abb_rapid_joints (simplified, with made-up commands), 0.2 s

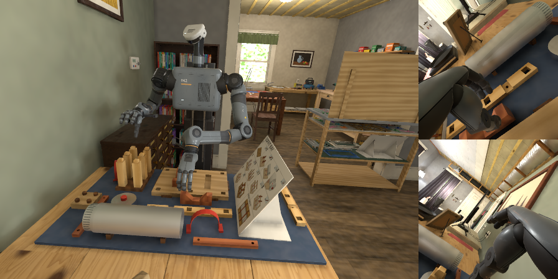R joints -48 27 8 137 -101 5 132, 417 -261 1014, 76 8 -65, 65 5 76, 96, tips 17 -13 122, 29 106 123, 6 107 125, -18 107 121. L joints 24 18 -49 97 -1 -74 58, 565 15 829, 2 -2 -100, -100 2 -2, 46, tips 17 -16 123, 26 -78 125, 6 -78 125, -15 -78 121. Torso joints 680. Base. Camera 1332 159 1322, -94 -5 -34, -7 100 5
T_ROB_R: MoveAbsJ [-47.5,27.5,8.0,137.3,-101.0,4.6,131.6], v10, fine, tool0;
T_ROB_R: g_MoveTo 96.0;
T_ROB_R: Set_thumb [16.8,-12.8,121.9];
T_ROB_R: Set_index [29.1,106.1,123.5];
T_ROB_R: Set_middle [5.6,107.1,124.6];
T_ROB_R: Set_ring [-18.0,106.9,121.1];
T_ROB_L: MoveAbsJ [24.0,18.1,-49.1,96.5,-0.9,-74.4,58.1], v10, fine, tool0;
T_ROB_L: g_MoveTo 46.0;
T_ROB_L: Set_thumb [17.1,-15.6,123.4];
T_ROB_L: Set_index [26.4,-78.0,125.0];
T_ROB_L: Set_middle [5.6,-78.2,124.7];
T_ROB_L: Set_ring [-15.4,-78.3,121.3];
Set_torso [680.2];
Set_base [0.0,0.0,0.0];

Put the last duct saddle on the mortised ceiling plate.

T_ROB_R: MoveAbsJ [-47.6,27.5,8.0,137.3,-101.0,4.5,131.5], v10, fine, tool0;
T_ROB_R: Set_thumb [16.8,-12.7,121.9];
T_ROB_R: Set_index [29.1,105.9,123.5];
T_ROB_R: Set_middle [5.6,107.0,124.6];
T_ROB_R: Set_ring [-18.0,106.8,121.1];
T_ROB_L: MoveAbsJ [23.1,17.4,-49.7,93.9,-3.0,-73.7,60.2], v100, fine, tool0;
T_ROB_L: Set_index [26.6,-77.7,125.0];
T_ROB_L: Set_middle [5.6,-78.4,124.6];
T_ROB_L: Set_ring [-15.8,-78.7,121.3];
